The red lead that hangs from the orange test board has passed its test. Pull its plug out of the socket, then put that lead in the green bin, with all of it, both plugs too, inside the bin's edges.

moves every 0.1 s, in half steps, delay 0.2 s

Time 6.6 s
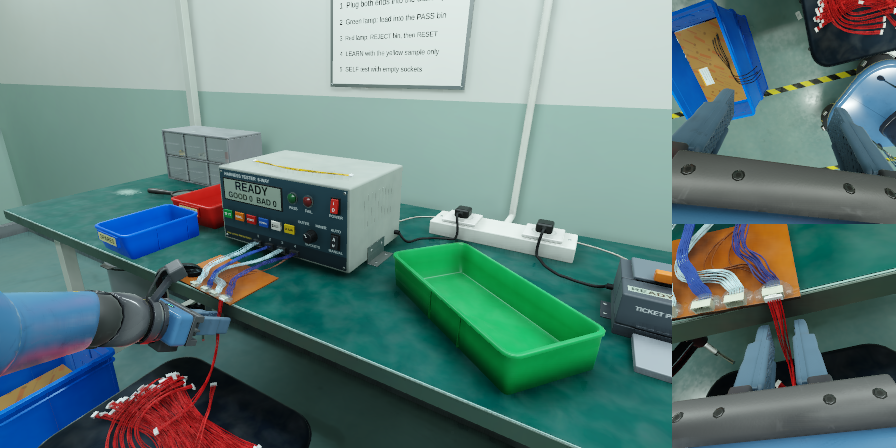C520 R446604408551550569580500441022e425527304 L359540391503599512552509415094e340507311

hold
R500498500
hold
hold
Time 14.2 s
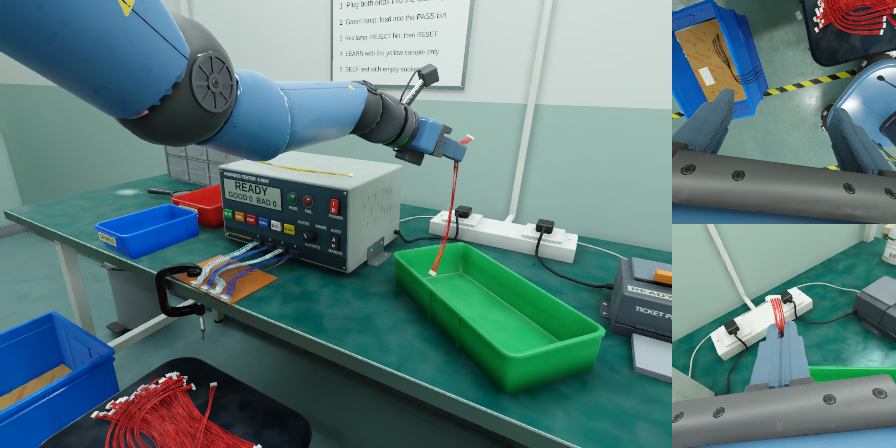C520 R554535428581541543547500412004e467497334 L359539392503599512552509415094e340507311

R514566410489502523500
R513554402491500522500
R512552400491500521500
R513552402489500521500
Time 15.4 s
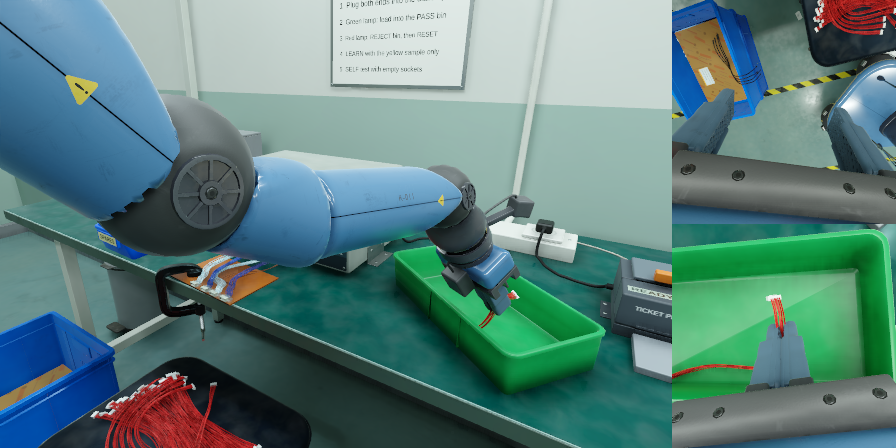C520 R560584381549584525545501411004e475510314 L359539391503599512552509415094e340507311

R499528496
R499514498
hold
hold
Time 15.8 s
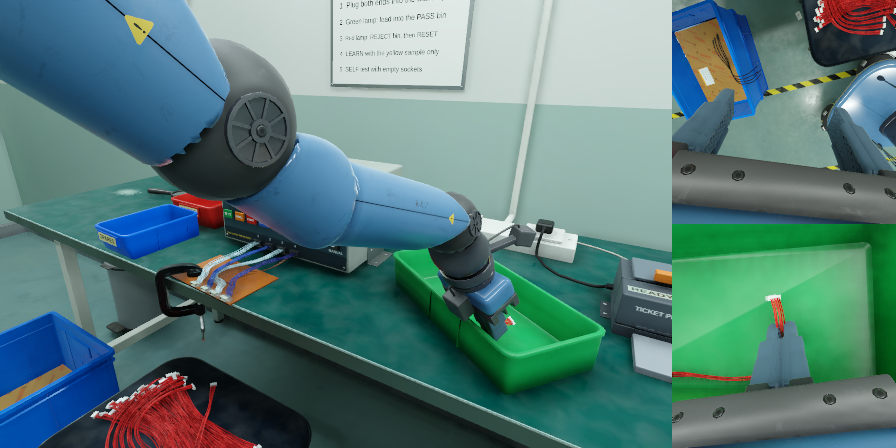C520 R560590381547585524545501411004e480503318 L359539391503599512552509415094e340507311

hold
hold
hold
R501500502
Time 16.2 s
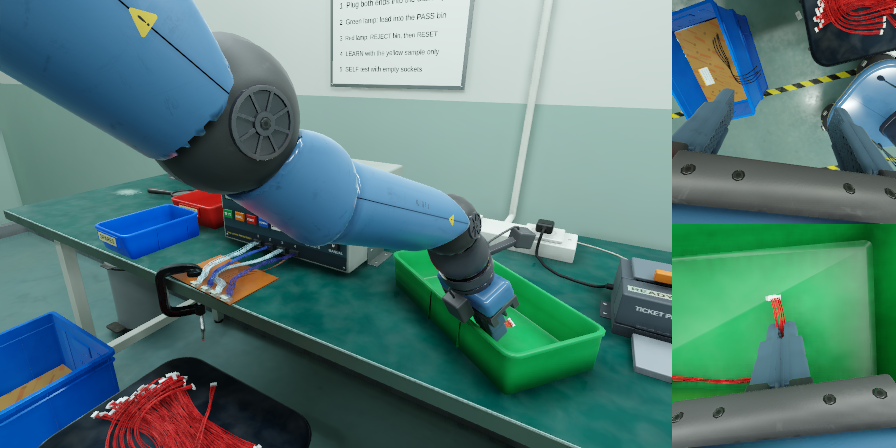C520 R560590381547585524545501411004e480503318 L359539391503599512552509415094e340507311

hold
hold
hold
hold
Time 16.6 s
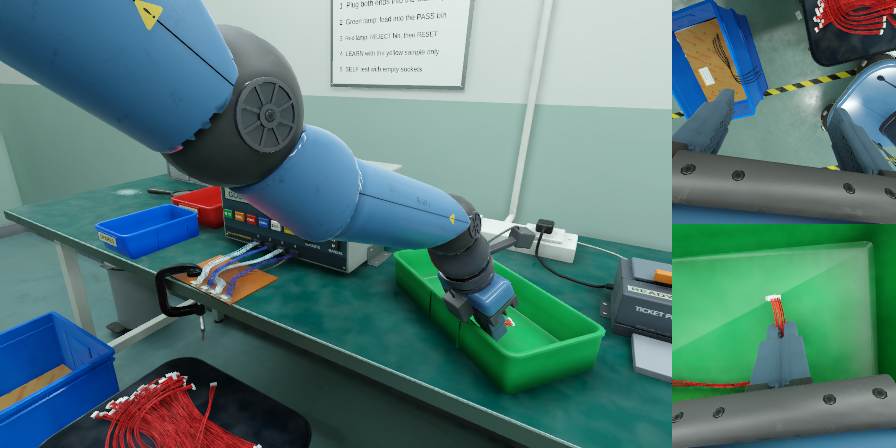C520 R560590381547585524545501411004e481502319 L359539391503599512552509415094e340507311

hold
R498500501500500500540
R498498501500500500540
R500498500500500500540
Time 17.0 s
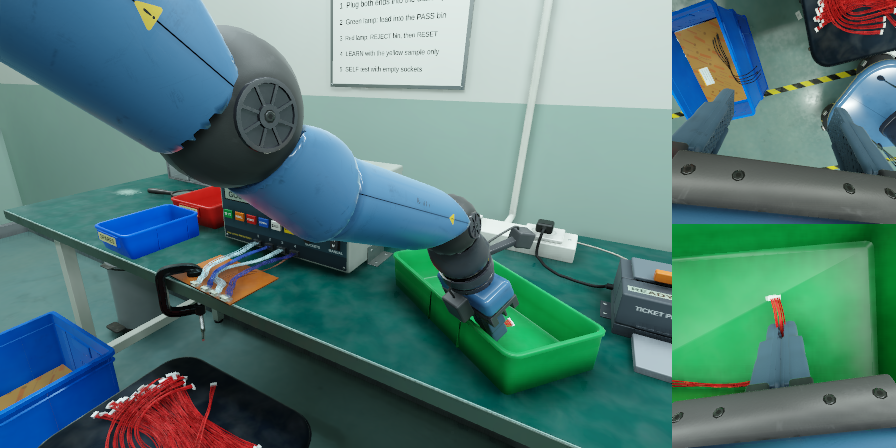C520 R560590381547585524545501411004e481502319 L359539391503599512552509415094e340507311

R499500498500500500540
R502500499500500500540
R500500500500500500540
R500498500500500500540
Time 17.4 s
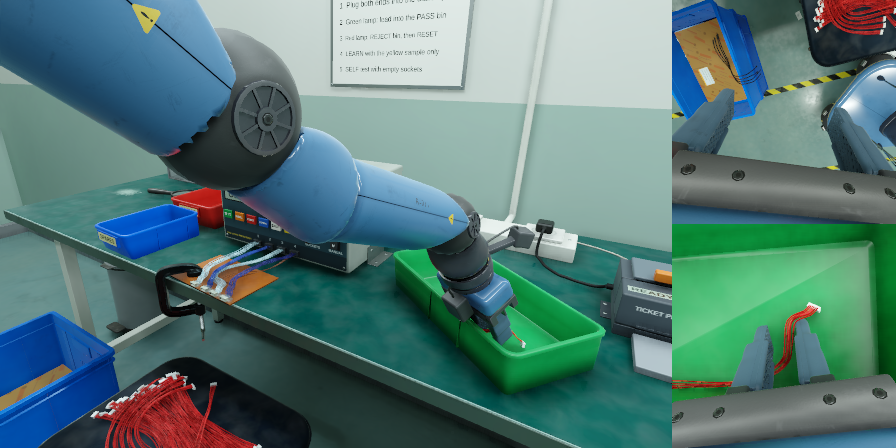C520 R560590381547585524545501411044e481502319 L359539391503599512552509415094e340507311

R499500498500500500540
R500498500500500500531
hold
hold
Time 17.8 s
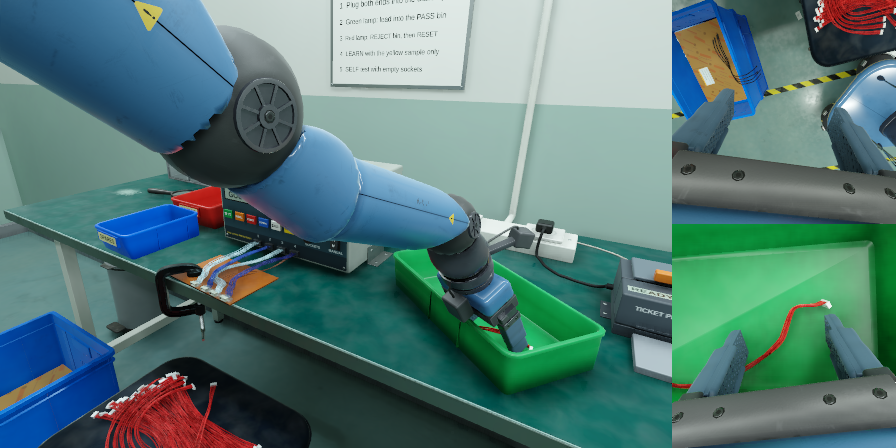C520 R560590381547585524545500411094e481502319 L359539391503599512552509415094e340507311

hold
hold
hold
R499496498
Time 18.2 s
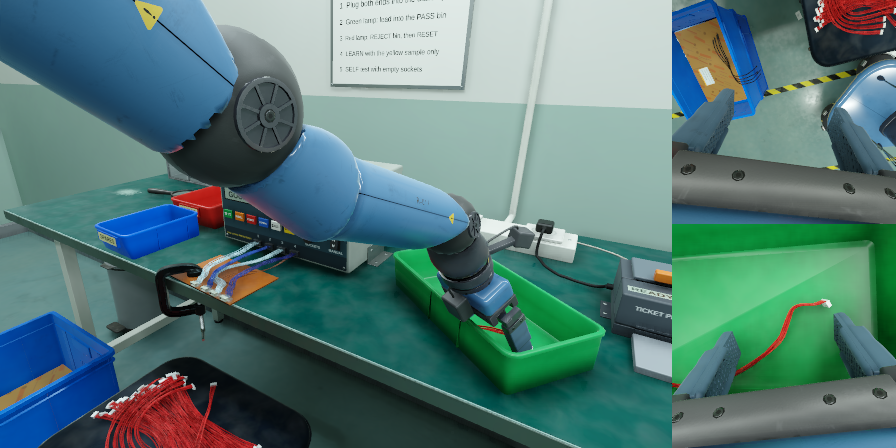C520 R560590381547585524545500411094e481502319 L359539391503599512552509415094e340507311

R499484498
R500472500
R498446501
R494422502
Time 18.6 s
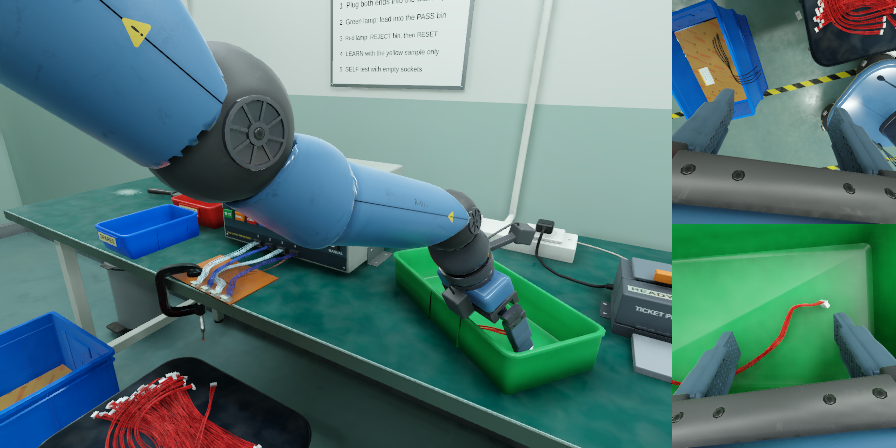C520 R560586381547585524545500411094e478506316 L359539391503599512552509415094e340507311

R488402502
R482390504499500498500
R471388509502500493500
R458392513507500489500
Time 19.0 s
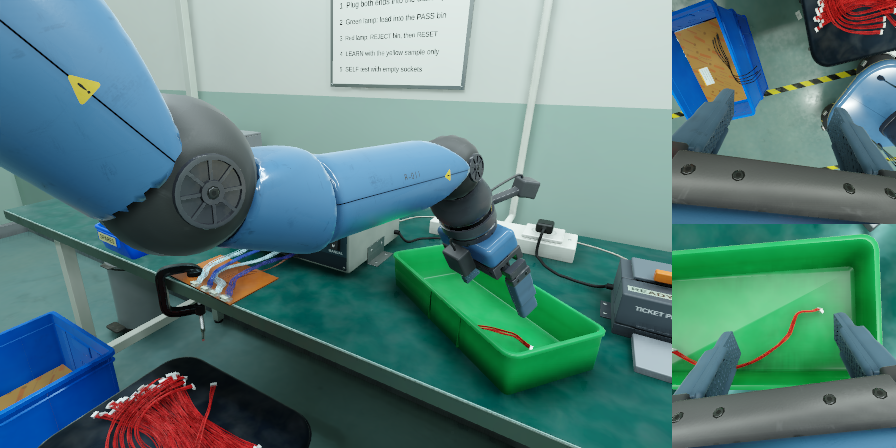C520 R556563382548584524545500411094e472513312 L359539391503599512552509415094e340507311

R445398518507500485500
R437404521508502480500
R437418521508502482500
R445432518507500485500
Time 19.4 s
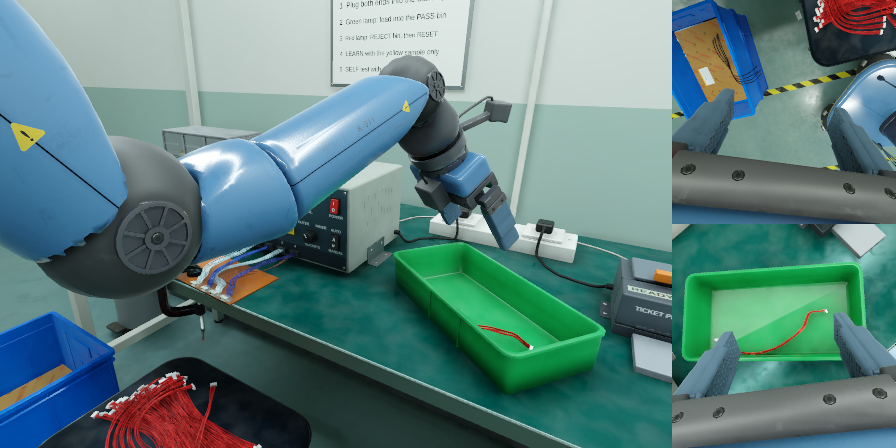C520 R544541386558576529545500411094e462519310 L359539391503599512552509415094e340507311

R462452512505500490500
R479472508502500493500
R491488503501500497500
hold
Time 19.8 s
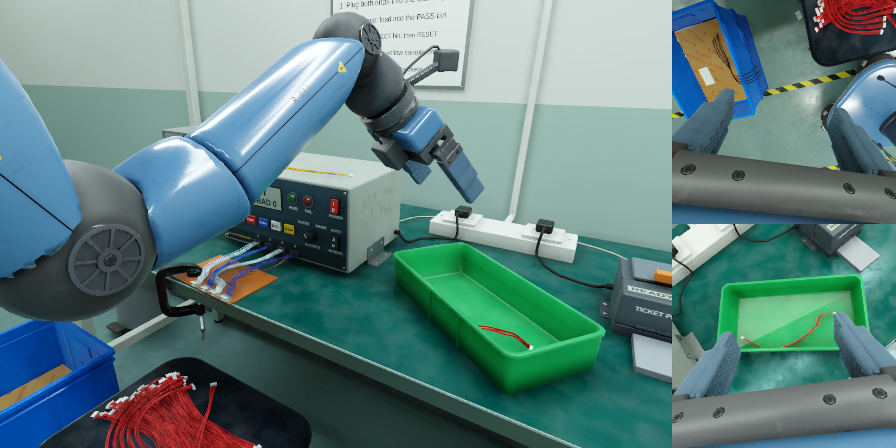C520 R536532388563571531545499411094e457521309 L359539391503599512552509415094e340507311

hold
hold
hold
hold
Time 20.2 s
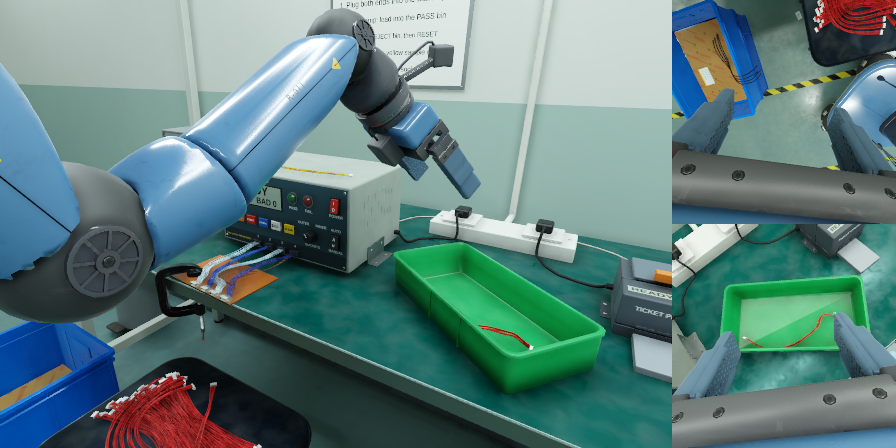C520 R536532388563571531545500411094e457521309 L359539391503599512552509415094e340507311

hold
hold
hold
hold
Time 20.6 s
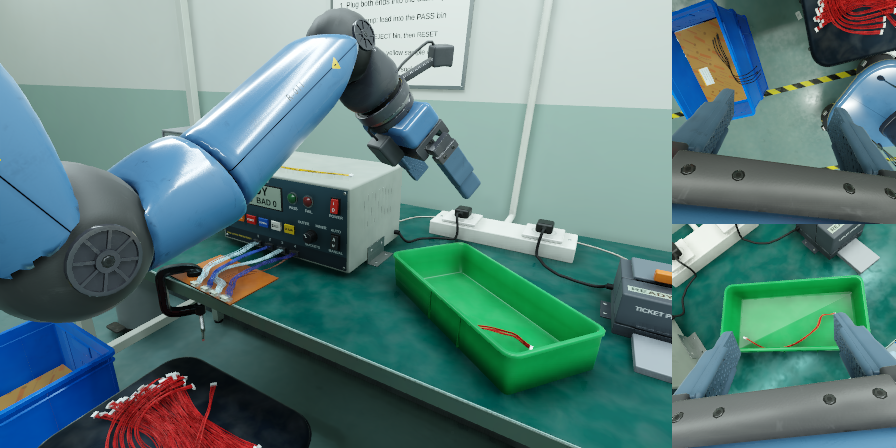C520 R536532388563571531545500411094e457521309 L359539391503599512552509415094e340507311

done
